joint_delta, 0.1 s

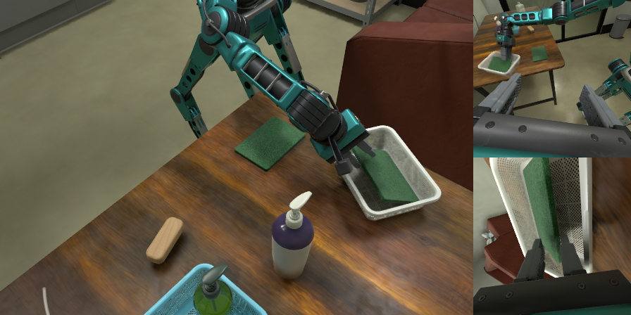R joints 60 34 -27 34 -102 80 14, 632 -365 59, 34 54 -77, -41 -65 -64, 28. L joints 56 36 -29 99 -65 88 -60, 430 83 304, -17 -88 -45, -92 30 -25, 94. Torso joints 128. Camera 852 -973 725, -46 49 -74, 75 66 -3

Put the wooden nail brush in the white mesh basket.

R499508502512503508506500 L500500500501500500500500
